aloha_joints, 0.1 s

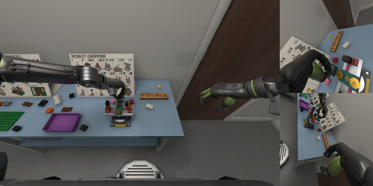R joints 87 96 -78 128 107 -61 -20, 343 -308 1042, 1 -1 -100, 64 77 1, 37, tips 15 21 124, 24 73 126, 6 73 125, -10 40 66, -21 39 60. L joints 116 43 -128 118 68 -35 48, 460 114 968, 0 1 -100, -78 63 1, 16, tips 15 -30 124, 24 -61 125, 6 -62 125, -10 -40 59, -21 -40 53. Torso joints 438. Base. Head 0 49. Camera 100 -1 1404, 66 0 -75, 0 -100 0
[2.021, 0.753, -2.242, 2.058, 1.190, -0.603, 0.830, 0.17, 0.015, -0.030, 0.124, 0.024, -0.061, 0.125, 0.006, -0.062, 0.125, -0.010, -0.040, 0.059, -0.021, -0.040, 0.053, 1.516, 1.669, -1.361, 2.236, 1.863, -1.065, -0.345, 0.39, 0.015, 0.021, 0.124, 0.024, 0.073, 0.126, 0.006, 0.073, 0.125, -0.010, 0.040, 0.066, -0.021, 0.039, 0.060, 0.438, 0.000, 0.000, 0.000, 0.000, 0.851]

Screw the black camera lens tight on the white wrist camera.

[2.033, 0.757, -2.280, 1.980, 1.538, -0.474, 0.304, 0.02, 0.015, -0.032, 0.124, 0.023, -0.058, 0.124, 0.006, -0.061, 0.125, -0.010, -0.042, 0.058, -0.021, -0.040, 0.052, 1.517, 1.669, -1.360, 2.237, 1.863, -1.066, -0.344, 0.39, 0.015, 0.021, 0.124, 0.024, 0.073, 0.125, 0.006, 0.074, 0.125, -0.010, 0.040, 0.066, -0.021, 0.039, 0.059, 0.437, 0.000, 0.000, 0.000, -0.002, 0.850]
